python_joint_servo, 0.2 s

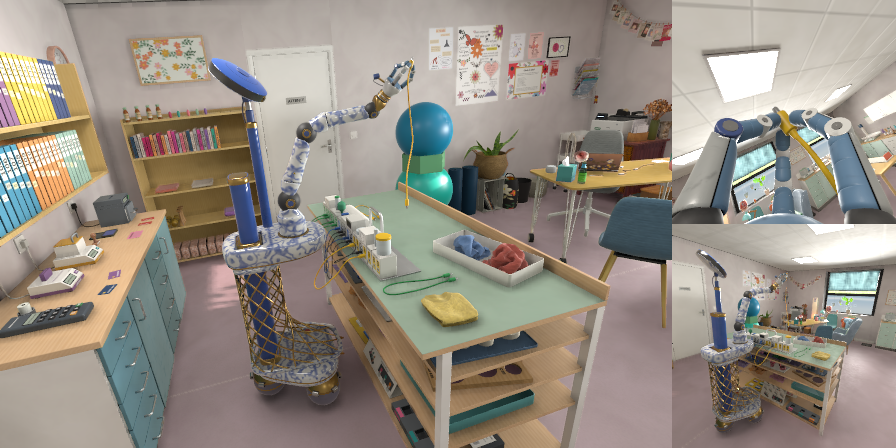R joints -1 15 -10 68 -146 48 -69, 634 -160 1708, 54 -46 70, 25 -70 -66, 14, tips 0 -13 145, 14 7 146, -14 7 146. Torso joints 584. Base. Camera -78 -1723 1660, 19 91 -36, 97 -24 -8
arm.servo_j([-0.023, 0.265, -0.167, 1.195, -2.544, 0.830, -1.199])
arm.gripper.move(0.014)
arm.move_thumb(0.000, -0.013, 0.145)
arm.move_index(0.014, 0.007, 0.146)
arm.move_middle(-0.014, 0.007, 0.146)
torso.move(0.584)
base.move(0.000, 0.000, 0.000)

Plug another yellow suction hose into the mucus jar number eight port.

arm.servo_j([-0.020, 0.264, -0.168, 1.196, -2.560, 0.823, -1.183])
arm.gripper.move(0.000)
arm.move_thumb(0.000, -0.011, 0.144)
arm.move_index(0.005, 0.005, 0.142)
arm.move_middle(-0.005, 0.006, 0.142)
